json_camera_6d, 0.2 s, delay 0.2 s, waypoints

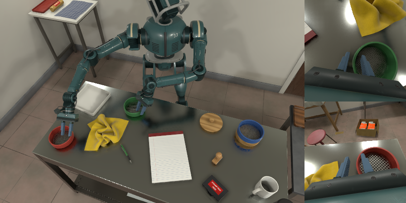R -493 184 1251, -10 99 3, -98 -11 14, 34. L -79 61 1387, -33 81 49, -65 -57 50, 34. Base. Camera 1162, -5 -63 -78
{"right": {"position": [-0.493, 0.184, 1.251], "rotation": [-0.143, 0.017, -0.990, -0.984, -0.106, 0.140], "gripper": 0.034}, "left": {"position": [-0.079, 0.061, 1.387], "rotation": [-0.688, 0.155, -0.709, -0.648, -0.573, 0.503], "gripper": 0.034}, "base": [0.000, 0.000, 0.000]}

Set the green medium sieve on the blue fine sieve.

{"right": {"position": [-0.493, 0.184, 1.251], "rotation": [-0.148, 0.022, -0.989, -0.983, -0.110, 0.144], "gripper": 0.034}, "left": {"position": [-0.078, 0.070, 1.398], "rotation": [-0.688, 0.159, -0.708, -0.650, -0.570, 0.503], "gripper": 0.034}, "base": [0.000, 0.000, 0.000]}
